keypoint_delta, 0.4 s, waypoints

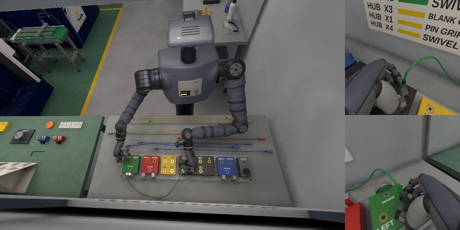R -376 987 234, 46 72 -52, -73 -3 -68, 2, tips 19 35 106, 19 58 108, 6 45 63, -10 43 56, -22 42 51. L -6 972 166, -46 76 -46, -68 3 73, 2, tips 19 -35 106, 18 -58 107, 7 -45 62, -10 -43 56, -22 -42 50. Base. Camera 1053, -7 87 49, 100 8 0

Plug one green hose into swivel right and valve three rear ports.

R499502500498501497504501503t499517491i503481486m500499500r500500500l501499501 L495501499503500497497501504t499492496i502509495m500500499r500499500l500499500 B500500500
